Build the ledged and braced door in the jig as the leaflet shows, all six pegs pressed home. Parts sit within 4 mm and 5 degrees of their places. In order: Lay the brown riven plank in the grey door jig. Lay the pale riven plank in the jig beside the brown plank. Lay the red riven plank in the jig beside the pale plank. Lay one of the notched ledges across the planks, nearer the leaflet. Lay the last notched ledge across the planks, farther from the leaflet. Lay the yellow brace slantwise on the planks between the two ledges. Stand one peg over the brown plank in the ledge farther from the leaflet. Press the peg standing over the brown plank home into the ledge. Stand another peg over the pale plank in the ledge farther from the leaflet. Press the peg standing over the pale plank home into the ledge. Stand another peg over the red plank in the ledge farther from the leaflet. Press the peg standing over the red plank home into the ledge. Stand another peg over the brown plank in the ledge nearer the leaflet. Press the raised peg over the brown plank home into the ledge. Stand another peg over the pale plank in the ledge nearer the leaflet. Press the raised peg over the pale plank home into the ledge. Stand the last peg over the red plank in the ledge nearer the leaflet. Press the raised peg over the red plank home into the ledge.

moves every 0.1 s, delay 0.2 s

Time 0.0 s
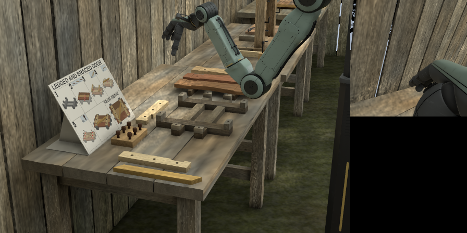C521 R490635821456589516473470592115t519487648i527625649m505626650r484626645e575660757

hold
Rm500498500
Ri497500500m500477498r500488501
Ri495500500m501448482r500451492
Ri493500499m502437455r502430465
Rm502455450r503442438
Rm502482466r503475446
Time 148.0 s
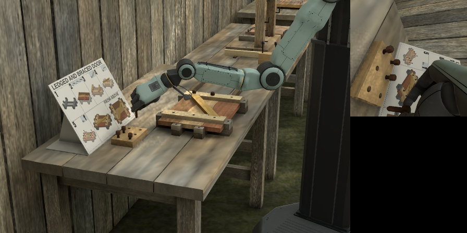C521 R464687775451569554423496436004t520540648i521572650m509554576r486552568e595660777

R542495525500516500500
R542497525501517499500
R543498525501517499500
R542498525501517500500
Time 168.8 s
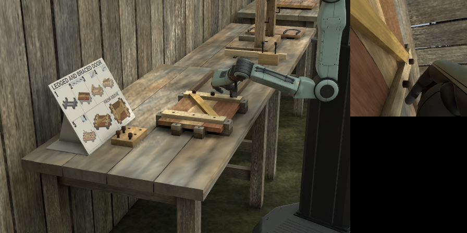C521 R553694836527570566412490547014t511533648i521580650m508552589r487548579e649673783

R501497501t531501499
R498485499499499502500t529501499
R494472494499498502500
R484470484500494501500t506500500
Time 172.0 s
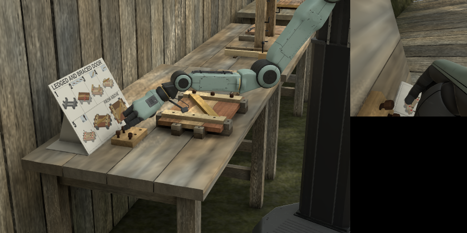C521 R453697739436568535450497414014t520533649i521580650m508552589r487548579e585653768

hold
hold
hold
R500506501
R500511501
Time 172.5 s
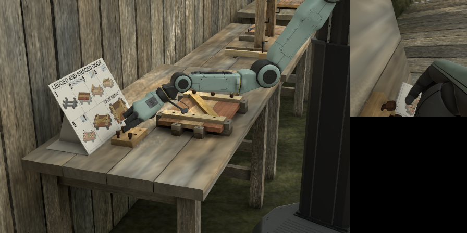C521 R453697739436569534450496413014t520533649i521580650m508552589r487548579e585653769

R500512500
R500511500
R500509500
R500507500t500502500
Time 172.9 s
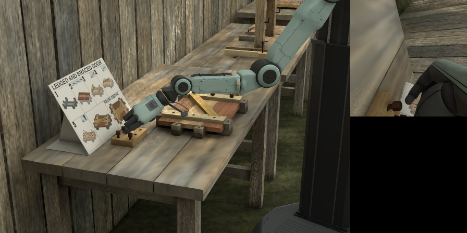C521 R453702739436569534450496413014t520533649i521580650m508552589r487548579e585653769

R500505500t500505500i500497501
hold
R501501500t500504500i501496500
Rt500504500i501493500
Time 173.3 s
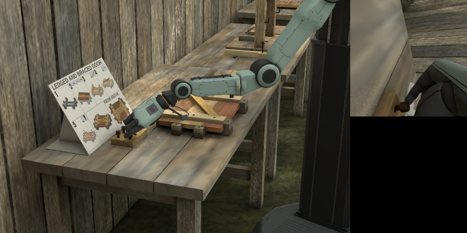C521 R453704739436569534450496413010t520536649i521579650m507552589r487548579e585653768

Rt500504500
Rt499504500i500494500
Rt500504499i500494498
Rt501514496i502485495m501500497r500500497
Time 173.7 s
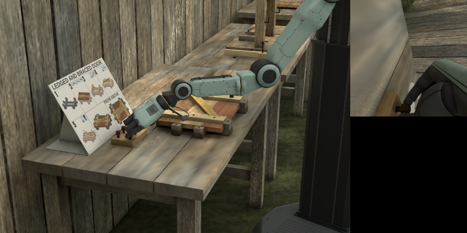C521 R453704739436569534450496413004t520540649i521573651m507552589r487548579e585653769

hold
R500500500t501504499i501496499m500500499r500500499
Rt500499501i500502501m499500502r500500502
Rt500498501i500502501
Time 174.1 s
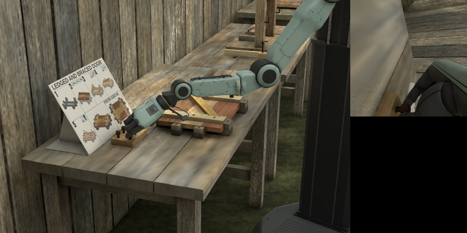C521 R453704739436569534450496413002t519541649i521571650m508552587r487548577e585653769

Rt500498500i499502500
Ri499502500
Rt500497500i499503500
Rt500494500i499507500
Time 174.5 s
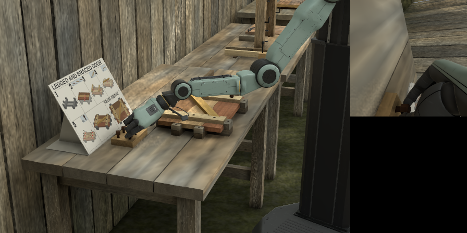C521 R453704739436569534450496413005t519539649i521574651m507552589r487548579e585653769

Rt500493499i499507499r500500501
Rt501496499m500500501
Ri500502500
hold
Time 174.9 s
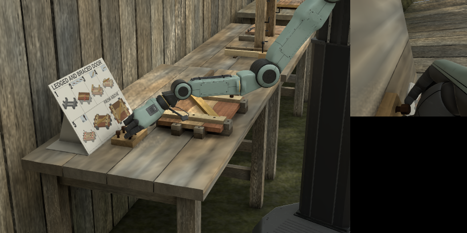C521 R453704739436569534450496413015t519532649i520580650m507552589r487548580e585653769

hold
Ri500499499
hold
R501500499
R501501498
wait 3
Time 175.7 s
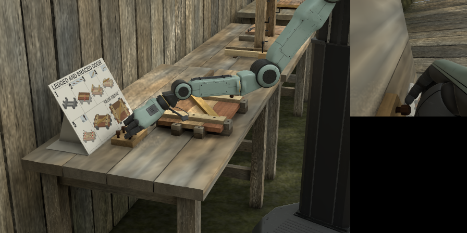C521 R453705739436569534450496413015t520532648i521580650m507552590r487548580e585653768

R501499499
R502498499t500501500
Rt500504500i500497500
hold
Rt500504500i500497500
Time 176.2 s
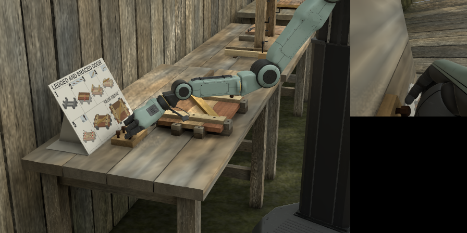C521 R454704739436569534450496413015t520532648i521580650m507552590r487548580e585653768

Rt500503500i500497500
Rt500503500i500497500
Rt499503500i500496500
Rt499503500i500496500
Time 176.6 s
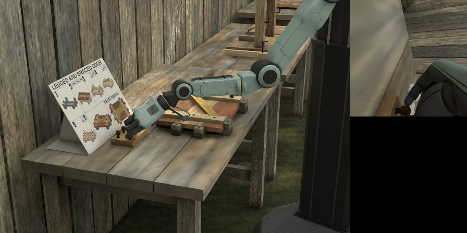C521 R454704739436569534450496413008t520537648i521576650m507552590r487548580e585653768

Rt500501500i500499500
Rt501508498i501493498m500500498r500500499
Rt502517494i503484494m501499496r500500496
Rt503524491i504477491
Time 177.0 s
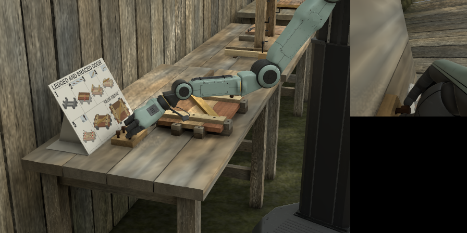C521 R454704739436569534450496413005t519539649i521574650m507552590r487548580e585653768

Rm500500496r500500496
Ri504477491m500500496r500500497
Rm500500496r500500497
Rm500500496r500501497
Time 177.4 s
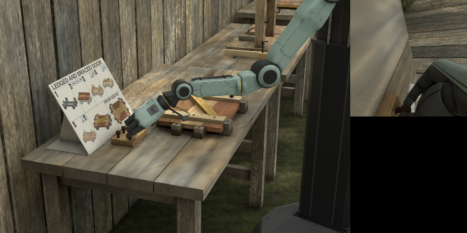C521 R454704739436569534450496413001t520542648i521572649m508552585r487549575e585653768

hold
Rm500500496r500501497
hold
R501499500m500501497r500501497
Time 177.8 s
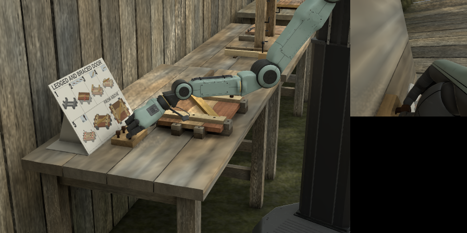C521 R454704739436569534450496413001t520542648i522572649m508552580r487550572e585653768

R501496499
R501493499
R502489498m500501499r500501499
R502486498
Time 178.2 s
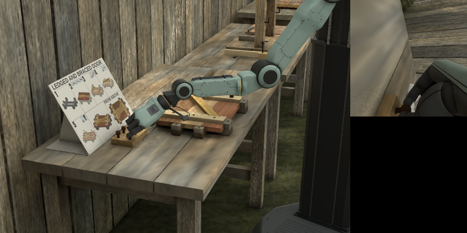C521 R454703739436569534450496413002t520542648i522572649m508553577r487551568e586653768

R502484499
R503484503
R510484512499503499500
R518484521498505498500
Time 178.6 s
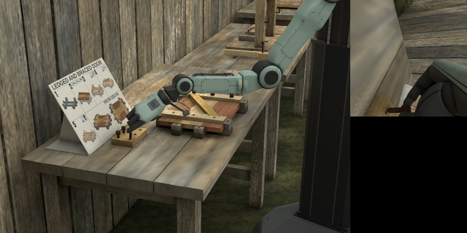C521 R455697738436569534450496413002t520542648i522572649m508554576r486551568e587654769

R525486530497506498500
R529486537497508498500
R532488539497509497500
R532490540497509497500
